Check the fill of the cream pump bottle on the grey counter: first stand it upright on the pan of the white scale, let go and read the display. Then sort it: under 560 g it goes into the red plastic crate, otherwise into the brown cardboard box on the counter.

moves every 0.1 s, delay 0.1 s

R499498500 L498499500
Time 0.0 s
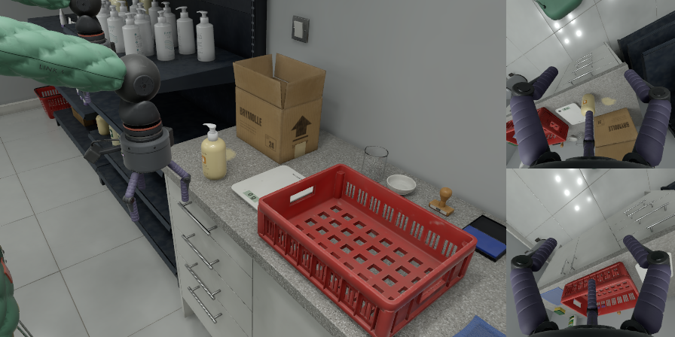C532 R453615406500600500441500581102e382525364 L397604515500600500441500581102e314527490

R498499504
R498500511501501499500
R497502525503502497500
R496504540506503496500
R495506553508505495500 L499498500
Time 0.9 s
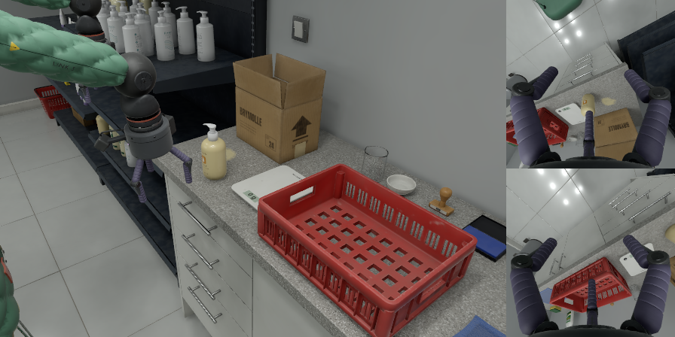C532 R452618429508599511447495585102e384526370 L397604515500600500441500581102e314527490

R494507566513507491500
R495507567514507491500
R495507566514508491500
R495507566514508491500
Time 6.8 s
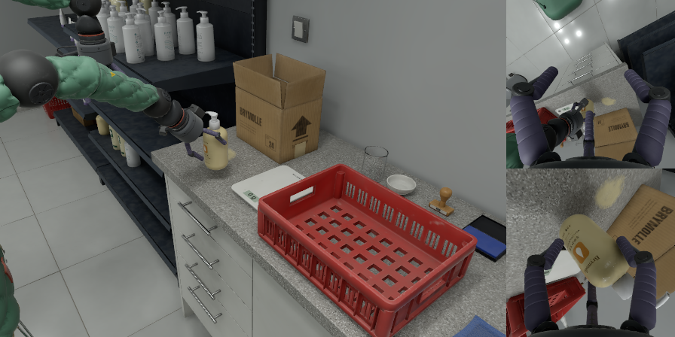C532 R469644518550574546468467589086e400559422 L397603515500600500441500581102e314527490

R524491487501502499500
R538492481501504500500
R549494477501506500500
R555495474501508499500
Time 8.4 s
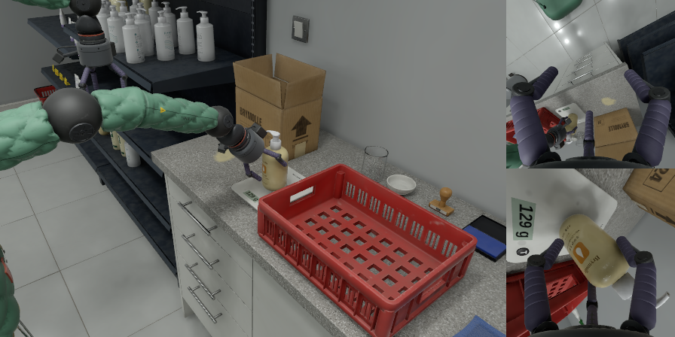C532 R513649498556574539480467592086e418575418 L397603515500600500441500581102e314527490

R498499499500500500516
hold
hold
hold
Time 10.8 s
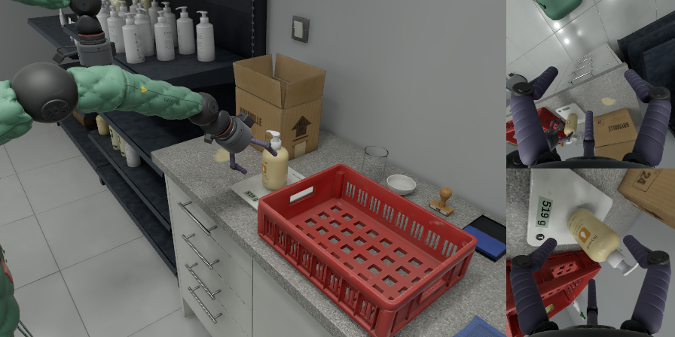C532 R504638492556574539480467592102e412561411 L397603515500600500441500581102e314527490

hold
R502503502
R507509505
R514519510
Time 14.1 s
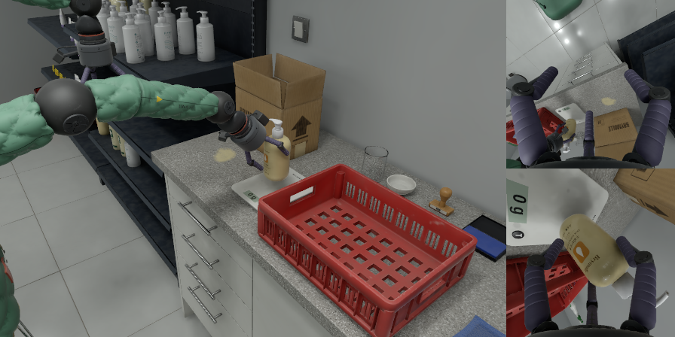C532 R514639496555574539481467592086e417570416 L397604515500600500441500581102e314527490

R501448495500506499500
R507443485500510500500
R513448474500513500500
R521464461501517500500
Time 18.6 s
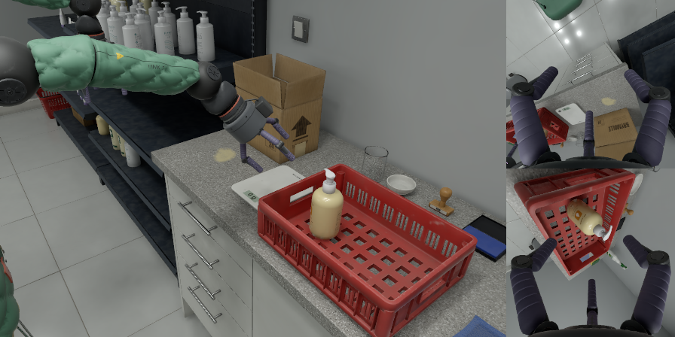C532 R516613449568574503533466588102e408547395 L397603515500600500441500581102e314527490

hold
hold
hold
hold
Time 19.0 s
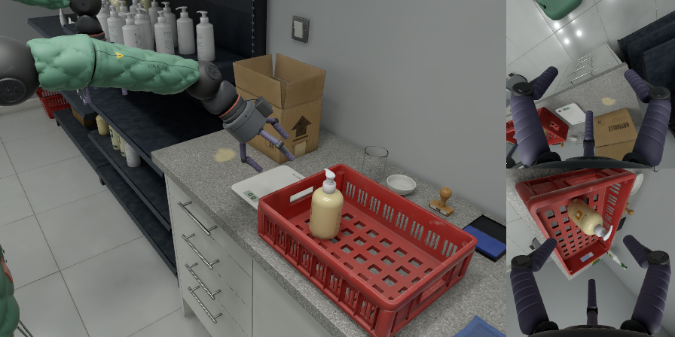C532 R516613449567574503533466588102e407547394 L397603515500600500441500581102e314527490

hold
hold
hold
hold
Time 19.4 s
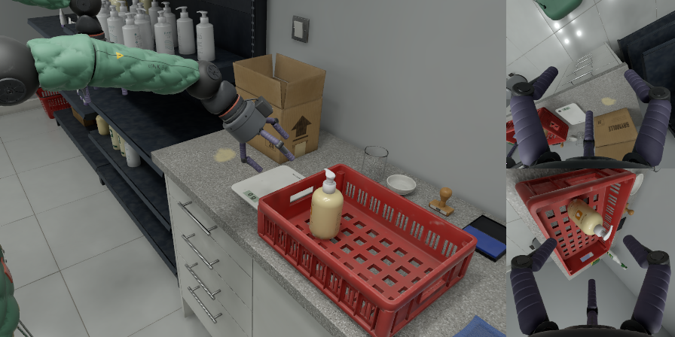C532 R516613449567574503533466588102e407547394 L397603515500600500441500581102e314527490

done
